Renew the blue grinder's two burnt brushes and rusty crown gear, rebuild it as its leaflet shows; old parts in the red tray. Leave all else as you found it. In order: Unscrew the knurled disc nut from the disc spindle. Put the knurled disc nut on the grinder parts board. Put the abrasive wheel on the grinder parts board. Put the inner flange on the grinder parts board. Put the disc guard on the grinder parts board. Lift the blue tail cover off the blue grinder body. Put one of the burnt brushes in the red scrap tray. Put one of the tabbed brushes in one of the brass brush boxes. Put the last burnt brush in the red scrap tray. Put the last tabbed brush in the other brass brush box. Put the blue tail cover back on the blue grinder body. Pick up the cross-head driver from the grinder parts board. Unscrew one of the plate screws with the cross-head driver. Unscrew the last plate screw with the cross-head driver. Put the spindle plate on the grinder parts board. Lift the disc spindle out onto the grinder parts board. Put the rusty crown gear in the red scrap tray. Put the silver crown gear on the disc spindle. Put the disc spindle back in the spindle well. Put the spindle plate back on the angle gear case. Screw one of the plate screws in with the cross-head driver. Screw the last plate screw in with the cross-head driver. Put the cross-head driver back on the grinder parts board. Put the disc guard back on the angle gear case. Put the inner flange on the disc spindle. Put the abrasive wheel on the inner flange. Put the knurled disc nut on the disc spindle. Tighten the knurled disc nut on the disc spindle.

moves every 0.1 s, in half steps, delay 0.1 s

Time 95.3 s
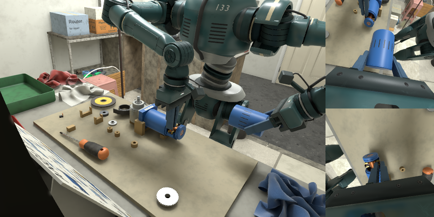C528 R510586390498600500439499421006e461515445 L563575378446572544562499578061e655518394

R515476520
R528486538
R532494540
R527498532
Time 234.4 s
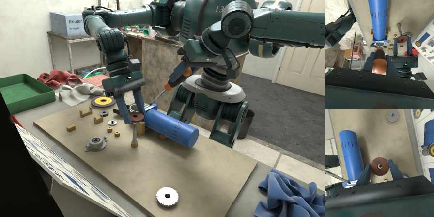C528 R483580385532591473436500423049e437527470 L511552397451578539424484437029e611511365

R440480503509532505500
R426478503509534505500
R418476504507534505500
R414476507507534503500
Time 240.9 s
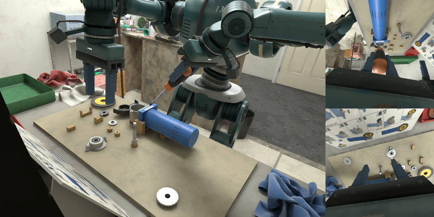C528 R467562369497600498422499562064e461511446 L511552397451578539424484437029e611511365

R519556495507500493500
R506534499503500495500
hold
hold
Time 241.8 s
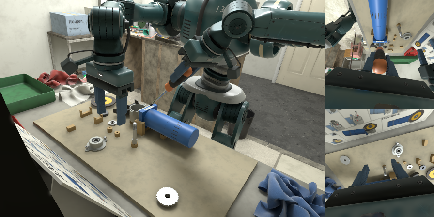C528 R471570368500600501422499562064e466516442 L512552395451578539424484437029e613511363

B499521500
R502500500 B499526500
B500530500
B500532500
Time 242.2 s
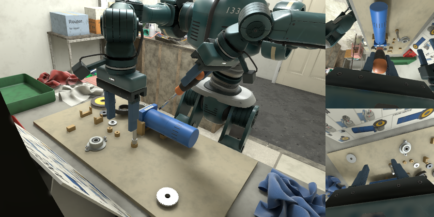C528 R480570361500600501421499562064e475516435 L521552389451578539424484437029e622511357

B499534500
B499536499
B500536499
B500535500
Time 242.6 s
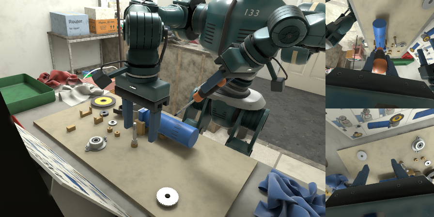C528 R492570351500600501422499562064e487516426 L534552379451578539424484437029e634511347

B499533500
B499530500
B500527500
B500523500
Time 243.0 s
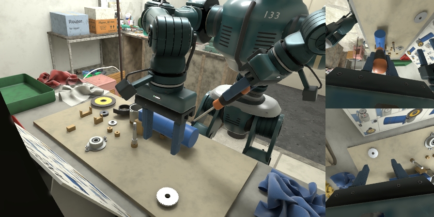C528 R503570343500600501422499562064e498516418 L544552371451578539424484437029e645511339

B500518500
B500513500
B500507500
hold
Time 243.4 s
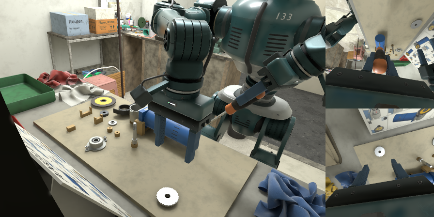C528 R508570339500600502422499562064e502516414 L549552367451578539424484437029e649511335

hold
hold
hold
hold
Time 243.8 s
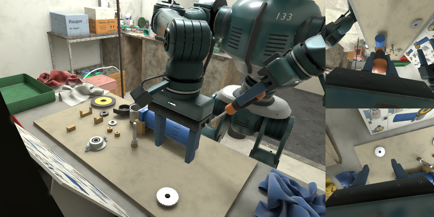C528 R507570339500600502422499562064e502516414 L549552367451578539424484437029e649511335

R500522500
R498542500
R498552498
R498552498
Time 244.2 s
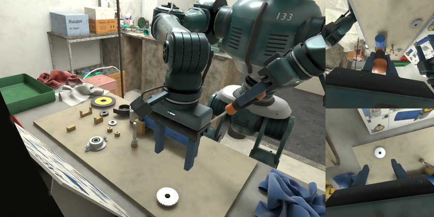C528 R507576339500600502422499562064e502518414 L549552367451578539424484437029e649511335

R500550500
R500550500
R500552500
R498554500
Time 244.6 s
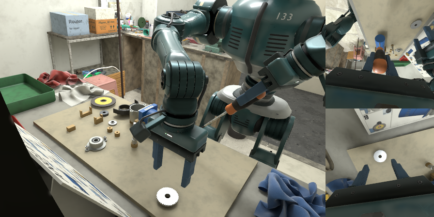C528 R507589339500600502422499562064e503526413 L549552367451578539424484437029e649511335

R498552498
R500548500
R502540500
R500530500
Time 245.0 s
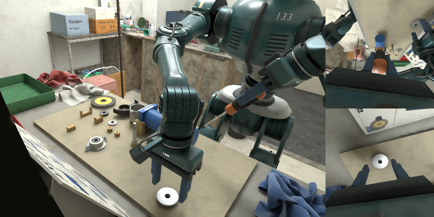C528 R507599339500600502422499562064e506531413 L549552367451578539424484437029e649511335

R500526500
R500522500
R500514500
hold
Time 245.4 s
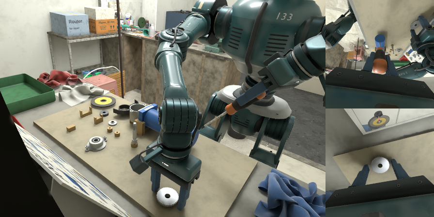C528 R507604339500600502422499562064e507534412 L549552367451578539424484437029e649511335

R500500500
hold
R500500500500500500460
R500500500500500500460
R500500500500500500460
